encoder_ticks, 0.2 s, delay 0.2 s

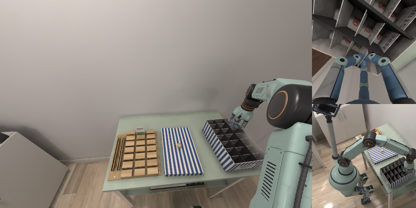R joints 36 31 79 5 62 -40, 446 -334 89, -2 -2 -100, 100 4 -2, 0, tips 0 -10 146, 6 3 146, -6 3 146. Torso joints 189. Base. Camera 63 203 622, 77 -6 -64, -8 -100 0
2456,2399,2948,2110,2750,1592,0,0,-10,146,6,3,146,-6,3,146,189,0,0,2048

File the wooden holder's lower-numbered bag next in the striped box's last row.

2455,2408,2958,2111,2730,1591,0,0,-1,142,-5,-3,139,4,-2,139,189,0,0,2048
